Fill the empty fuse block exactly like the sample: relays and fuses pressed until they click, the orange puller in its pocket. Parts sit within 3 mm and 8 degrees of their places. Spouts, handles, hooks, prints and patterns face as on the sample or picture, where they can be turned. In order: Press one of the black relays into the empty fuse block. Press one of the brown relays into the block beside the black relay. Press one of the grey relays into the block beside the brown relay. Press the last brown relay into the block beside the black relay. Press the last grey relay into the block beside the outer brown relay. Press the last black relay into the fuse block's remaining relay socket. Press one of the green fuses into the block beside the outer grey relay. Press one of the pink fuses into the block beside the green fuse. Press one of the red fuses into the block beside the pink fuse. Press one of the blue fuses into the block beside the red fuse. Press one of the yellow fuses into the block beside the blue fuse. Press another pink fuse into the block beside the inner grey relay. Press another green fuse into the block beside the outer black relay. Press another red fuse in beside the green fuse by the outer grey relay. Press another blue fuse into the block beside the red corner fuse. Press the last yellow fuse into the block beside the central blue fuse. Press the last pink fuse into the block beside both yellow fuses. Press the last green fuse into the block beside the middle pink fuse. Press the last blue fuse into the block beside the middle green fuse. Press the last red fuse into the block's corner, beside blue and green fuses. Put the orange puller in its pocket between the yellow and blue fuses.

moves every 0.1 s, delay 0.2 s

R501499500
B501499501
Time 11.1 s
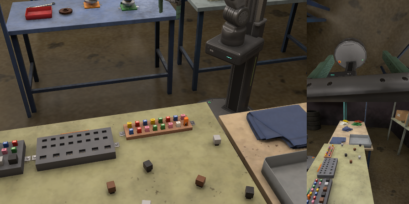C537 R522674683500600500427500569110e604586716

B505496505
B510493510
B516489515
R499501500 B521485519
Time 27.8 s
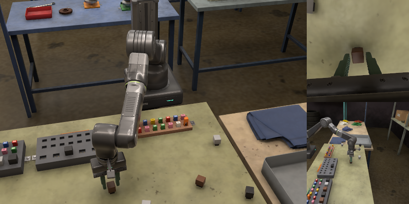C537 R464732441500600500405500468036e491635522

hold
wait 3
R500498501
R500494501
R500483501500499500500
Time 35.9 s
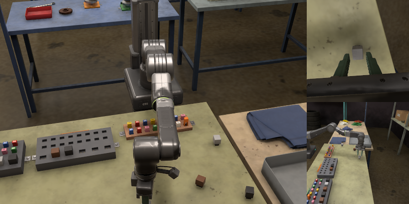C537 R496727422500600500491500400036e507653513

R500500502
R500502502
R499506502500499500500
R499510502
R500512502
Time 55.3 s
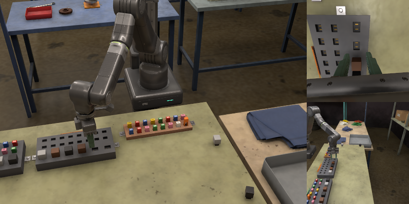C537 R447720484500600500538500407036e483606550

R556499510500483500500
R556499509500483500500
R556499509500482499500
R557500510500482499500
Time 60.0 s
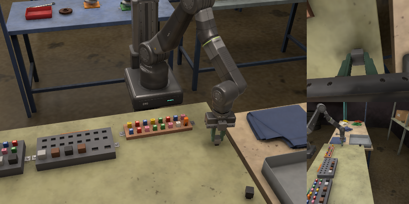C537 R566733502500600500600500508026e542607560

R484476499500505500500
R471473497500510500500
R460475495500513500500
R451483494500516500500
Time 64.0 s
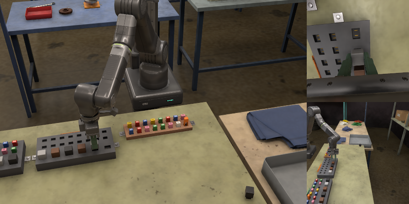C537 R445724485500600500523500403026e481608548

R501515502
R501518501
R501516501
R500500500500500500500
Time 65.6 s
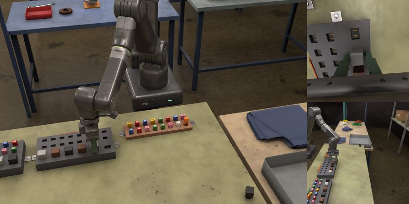C537 R444727484500600500523500403037e481610547

R501492501
R501486501
R504484500499499500500
R510486499499498501500
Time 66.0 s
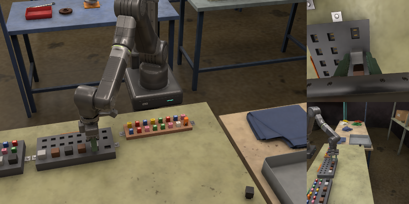C537 R444725484500600500523500403037e481609547

R520492495500496501500
R531496490500493501500
R541498487500490501500
R547499486499489502500
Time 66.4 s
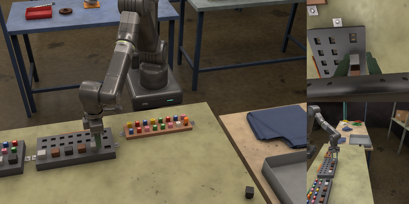C537 R450720482499600499527499404037e484606550

R550499484499489502500
R551499483499489502500
R551499483499488501500
R551499484499488501500
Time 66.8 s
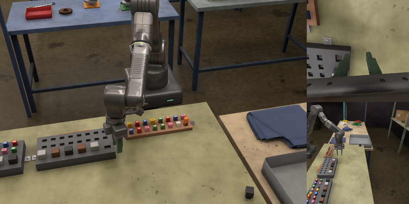C537 R470720475497600498542500409037e494606548

R551499484499488501500
R551500483499489501500
R551500483498489501500
R551499483498488501500
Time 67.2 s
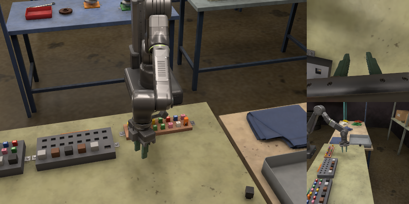C537 R495720467495600496559500420037e508609545

R550499484498488501500
R550500483499489501500
R550499483499489501500
R551499483498488501500
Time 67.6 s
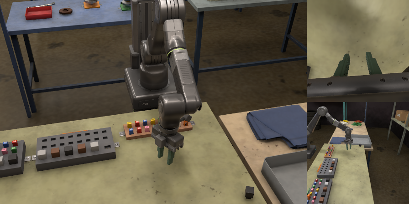C537 R515720460494600493571500430037e516611543

R551499483498488500500
R550500483498488500500
R550499483498488501500
R550499483498488501500
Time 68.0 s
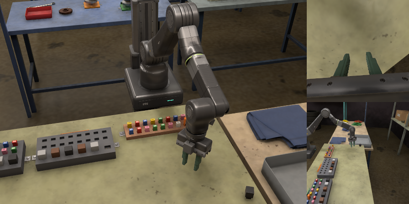C537 R537720452494599490582499443037e527617540

R550499483498489500500
R550500483498489500500
R550502484498488500500
R549507484498488500500
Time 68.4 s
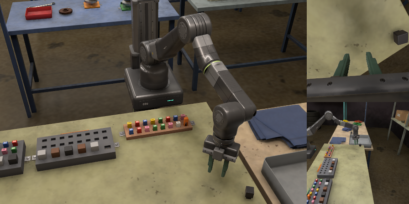C537 R559720445494599487591499458037e538626536

R545511485498490500500
R536514487499492500500
R525512491499494500500
R513508496
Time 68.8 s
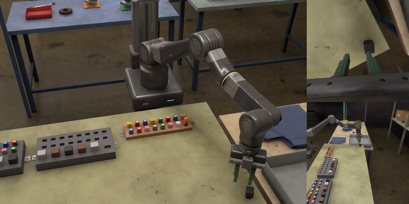C537 R579724438496599484596500473037e549639532

R506503499499498499500
hold
hold
hold
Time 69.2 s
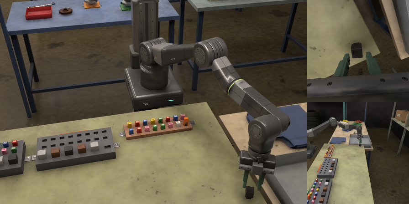C537 R585727436497598483598499478037e554647530

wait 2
R497498501
hold
R498499500
hold
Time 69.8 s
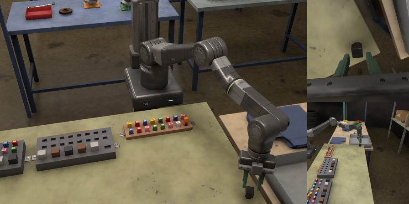C537 R585727436497598483598499478037e553647530

hold
R499500502
R499502502500499500500
R499506502
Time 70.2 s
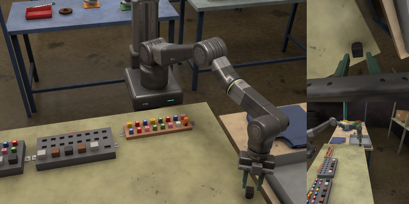C537 R585727436497598483598499478037e553647530

R499510501500499500500
R499512501
R499512501500500500464
R499508501
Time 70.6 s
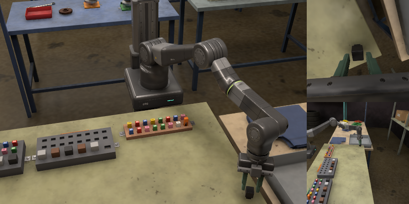C537 R585731436497598483598499480037e554649529

R499503501
R499500501
hold
hold
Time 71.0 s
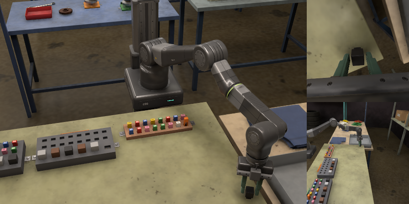C537 R585734436497598483598499480032e554650529

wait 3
R499497501
R497493502
R491484504500501500500
R484476506500504500500
R472473512500507500500
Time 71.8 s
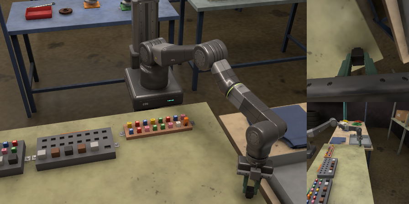C537 R584733436497598483598499480025e554649529

R461475516500510500500
R452483519500512500500
R448492521500513500500
R446497522500513500500
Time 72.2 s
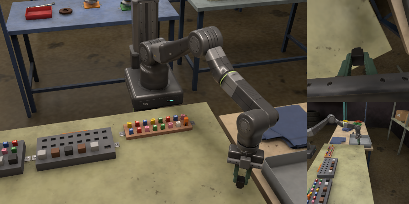C537 R573723440496598483595499470025e547635534

R446498522500513501500
R447499522500514501500
R447499522500514500500
R447498522500514500500
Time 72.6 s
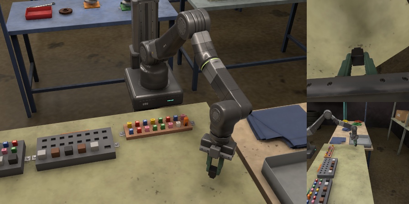C537 R551721449492598484588499452025e536621539

R447498522501513500500
R447499522501513501500
R447499522500513501500
R448499523500514500500
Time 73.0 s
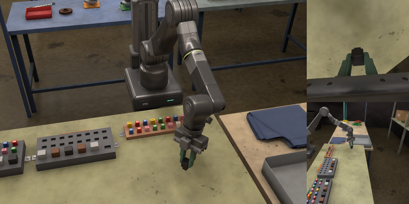C537 R528721458490598486576499435025e525613544

R448499523500514500500
R447499522500513500500
R447499522500513501500
R448499522500514501500
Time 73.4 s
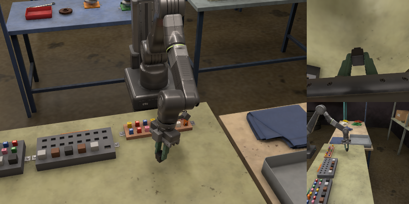C537 R505721467487598488561499421025e515607548

R448499523500514500500
R448499522500513500500
R449499522500513501500
R452500521501512501500
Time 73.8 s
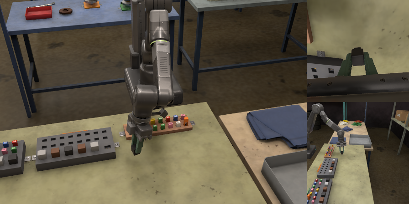C537 R479721478485599491542499409025e502603552

R458500519501511501500
R469503514500508501500
R480504509500505501500
R491503505500503500500
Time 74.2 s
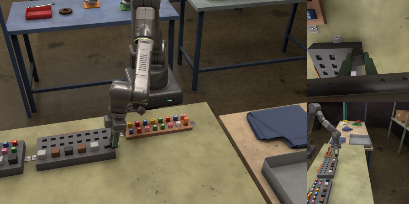C537 R461721485483598495527500404025e495602553

R498501502500501500500
hold
hold
hold
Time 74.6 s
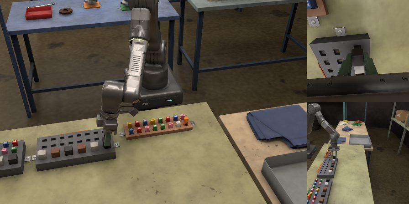C537 R456723487483598496522500403025e492603553

hold
hold
R502499501
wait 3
R501500502
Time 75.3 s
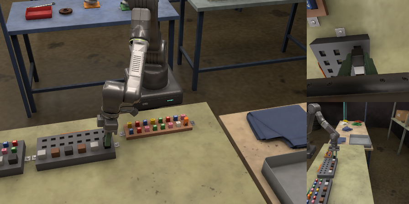C537 R456723487483598496523500403025e492603553

R502502502
R501505501
R501508501
R500510501
R500513501
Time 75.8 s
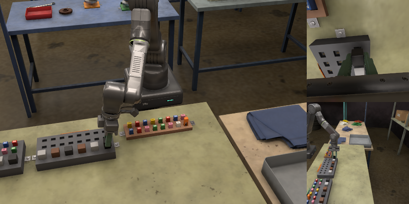C537 R457724487483598496523500403025e492603552

R500516501
R499519501
R499520501
R499517501
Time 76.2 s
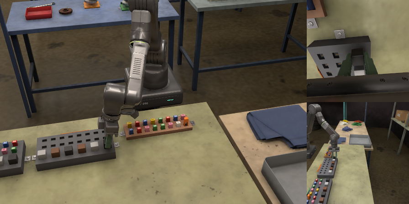C537 R456726487482598495523499403025e492605550

hold
hold
R500511501
R500506501
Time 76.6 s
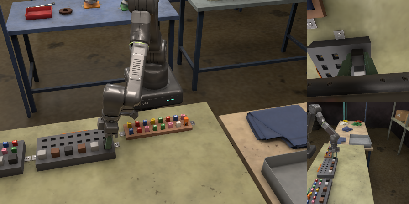C537 R456727487483598495523499403026e492605550

R501503501
R501501501501500501511
hold
R501500501
